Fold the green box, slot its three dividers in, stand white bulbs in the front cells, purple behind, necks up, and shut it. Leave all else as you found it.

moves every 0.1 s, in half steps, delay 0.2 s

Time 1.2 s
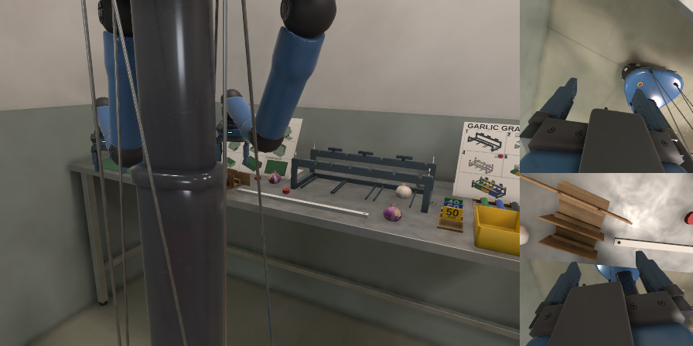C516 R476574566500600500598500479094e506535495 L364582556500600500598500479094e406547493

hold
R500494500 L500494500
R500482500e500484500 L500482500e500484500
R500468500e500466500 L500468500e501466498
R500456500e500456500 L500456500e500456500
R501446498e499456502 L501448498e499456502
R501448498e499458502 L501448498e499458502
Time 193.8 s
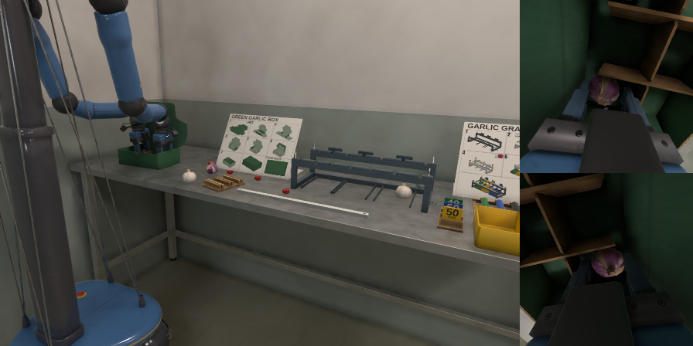C516 R385595668502599513542487590057e380522582 L352595684508599510458512410055e297523617

R500448500 L498446501
R499430498 L497428499
R503424496 L496424497500496500500
R514434491498508501500 L490430487499486498500
R527452483498518501503 L477442475498476496500
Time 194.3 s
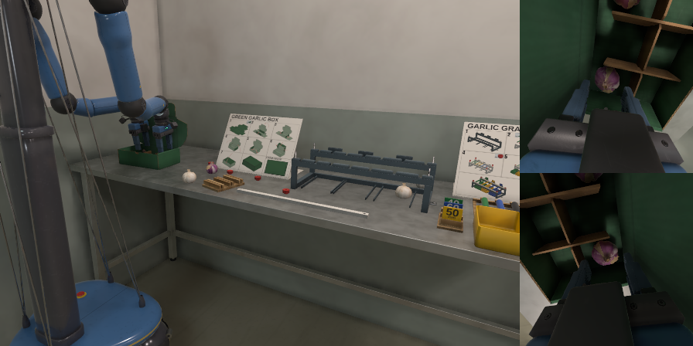C516 R385581668502599513542487590057e380522581 L352581684508599510459513410055e296524616

R549478468497530504500 L461462459497460495500
R570496456498542505504 L446478446497446493500
R584508444498554505500 L439484438496438491500
R591510439497558504503 L438484434498436490500
R594512437495560504500 L436484435498434490500
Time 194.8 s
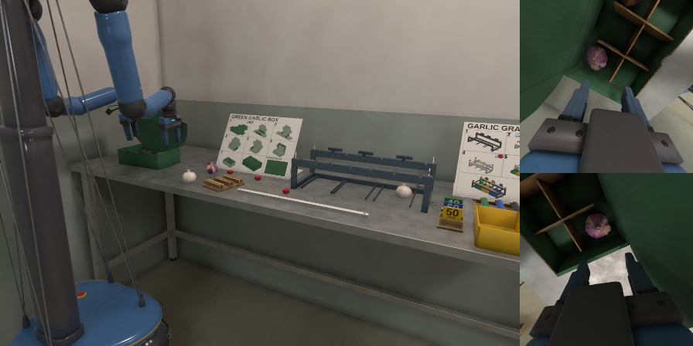C516 R400576659502599511570491571061e383524574 L340571672510599512499512401055e285527603

R595512439495560504500 L435486438496434491500
R595514439497560504500 L436486440496436491500
R595514439497560504504 L438486439496436491500
R595512439495560504500 L437486437497434493500
R593512440495560504500 L437486437498436492500
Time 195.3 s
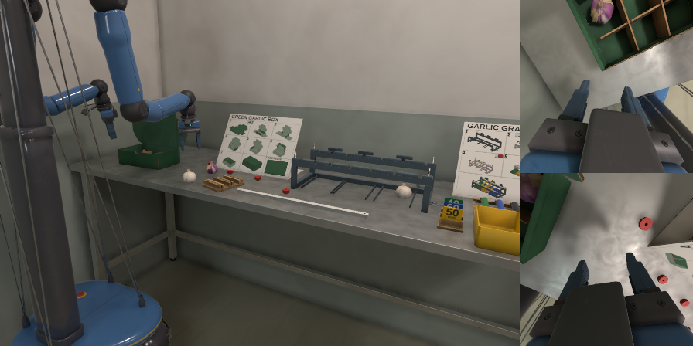C516 R426579642502600506598496521068e387525568 L322566655511598515558506419055e269524582

R588512443497556504500 L440486440498440492500
R576510450497548504500 L449488449497448493500
R546506471498528501500 L468494471497468495500
R516502492 L489498492
hold
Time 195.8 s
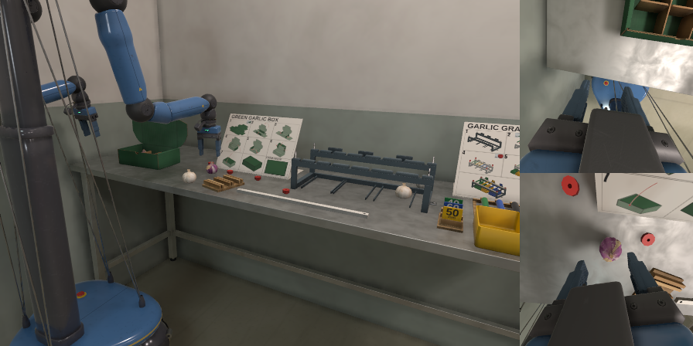C516 R447582628500600504597501476068e393524567 L308563640509598519590500457055e258517565

R499500503499500498500
R498498501
R499498498500500500500
hold
hold
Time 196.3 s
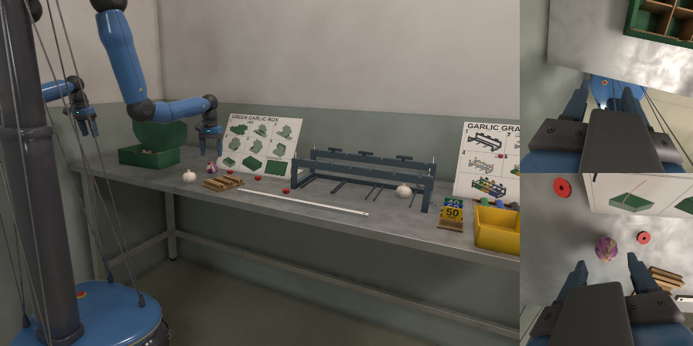C516 R447582628501600503597500476068e392525567 L308563641509598518590499457055e258517565

hold
L502500499
R500500500
L500500500
hold
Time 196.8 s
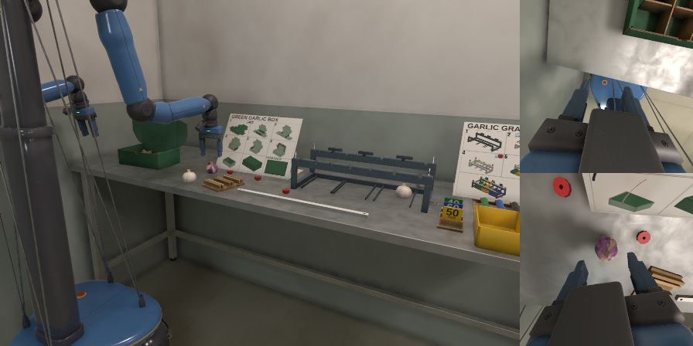C516 R447582628501600503597500476068e392524567 L308563640509598518590499457055e257517565

hold
R500522500
R500544500
R499552498
R499552498500502500497
R499544498
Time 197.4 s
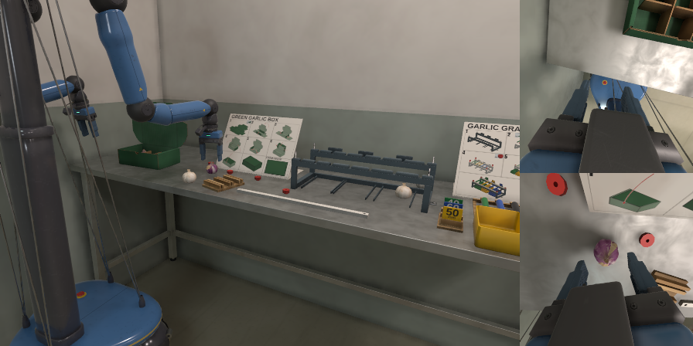C516 R447590628501600503597500476068e393524567 L308563640509598518590499457055e258517565

R500532500
R500516500
hold
hold
R500498500500500500497
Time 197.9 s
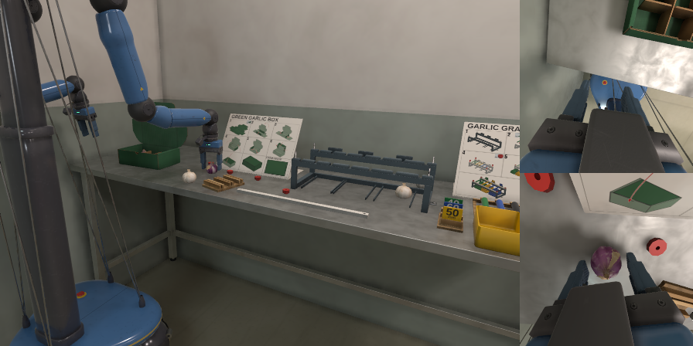C516 R447597628501600503597500475065e393524568 L308563640509598518590499457055e258517565

hold
R500500500500500500497
hold
R500500500500500500497
hold
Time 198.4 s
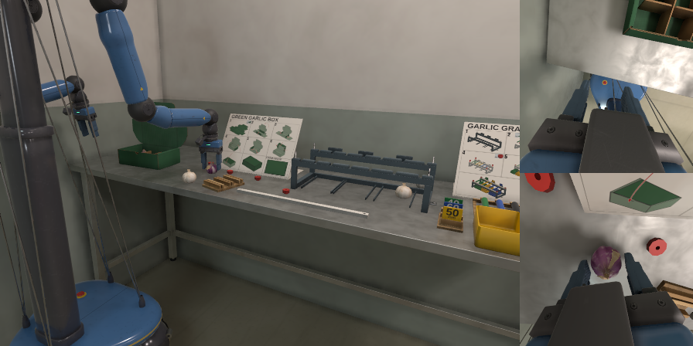C516 R447597628501600503597500475056e393524568 L308563640509598518590499457055e258517565

R500498500502500499497
hold
R500500500500500500497
hold
R500500500500500500497
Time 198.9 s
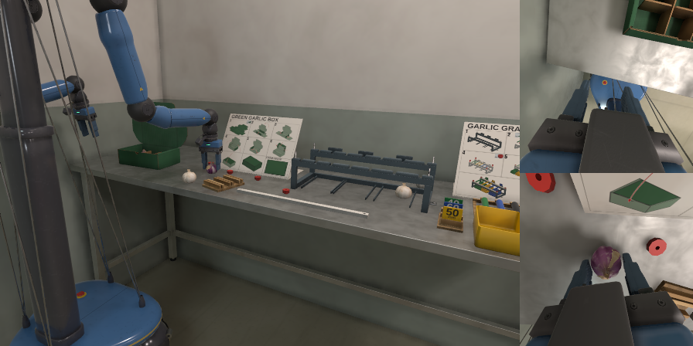C516 R447597628501600504597500475050e393524568 L308563640509598518590499457055e258517565

hold
R500500500500500500497
hold
R500500500500500500497
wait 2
R500470500
R498440501500498500500
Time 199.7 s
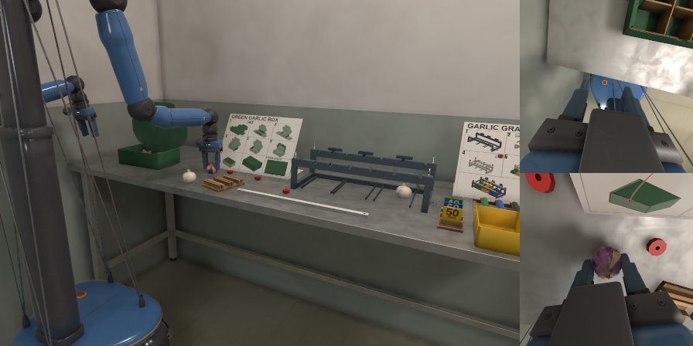C516 R447597628501600503597500475047e393524568 L308563640509598518590499457055e258517565

R491426504500494500500
R480428509500490500500
R459446526499480498500
R436468542501468497500
R413482555501456497500
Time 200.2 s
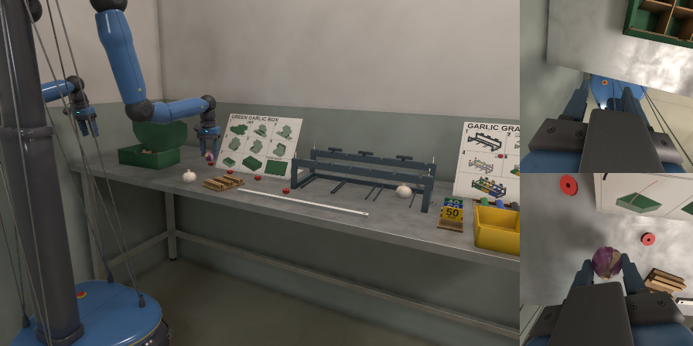C516 R442580631501600504599499484047e391525567 L308563640509598518590500457055e258517565

R399488562503448496500
R391490565503446496500
R392490567503446496500
R393490569503446496500
R392490567503446496500
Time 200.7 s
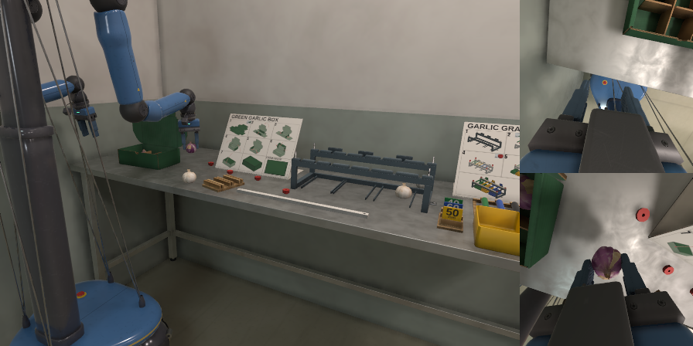C516 R412576649503600507593494535047e385525569 L308563640509598518590500457055e258517565

R392490567503446496500
R392490567503444496500
R391488570503444496500
R394488566503446496500
R406494558504454498500
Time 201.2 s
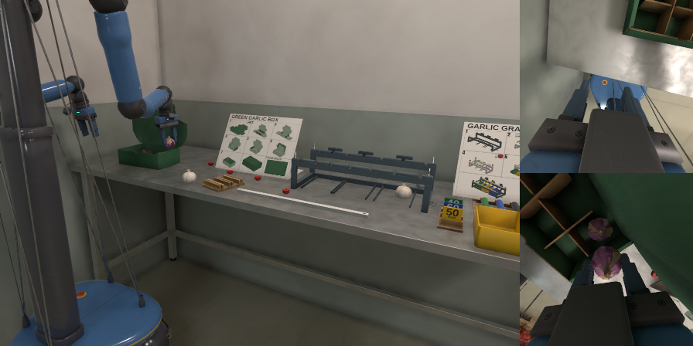C516 R386574666504599510567490574047e380522580 L309563640509598518590500457055e258517565

R421506549502462499500
R453530531502476499500
R481552516502488499500
R497564504
R501562502
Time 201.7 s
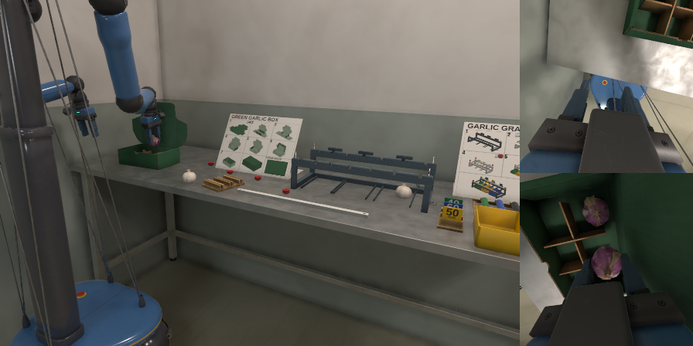C516 R368579676503599512542488590047e375519590 L308563641509598518590499457055e258517565

R502554499
R499542498
R499534498
R499528498
R501518497
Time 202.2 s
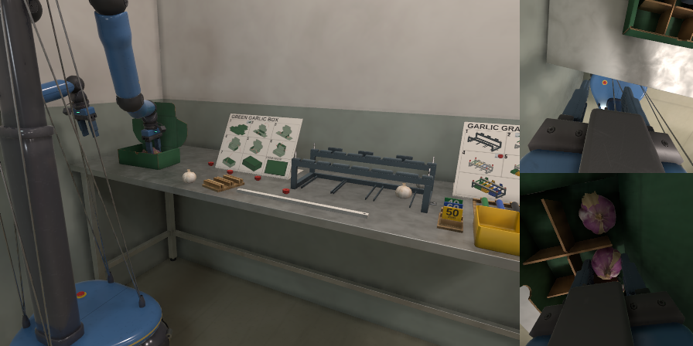C516 R368593676502599512542488590047e375518591 L308563640509598518590499457055e258517565

hold
hold
hold
R500498500500500500505
hold
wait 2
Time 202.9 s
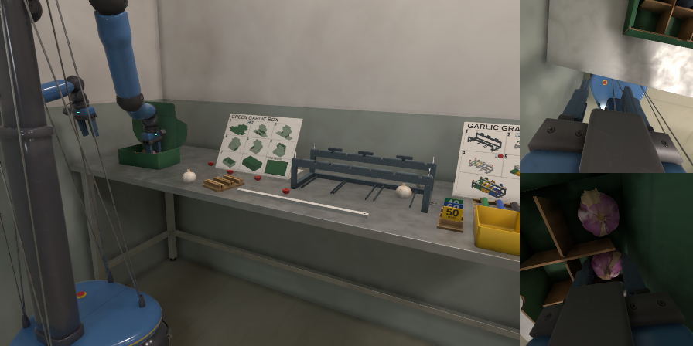C516 R368596676502599512542488590047e375518592 L308563640509598518590499457055e258517565

R500496500
R500472500
R500444500
R499426498
R502420495500502500500
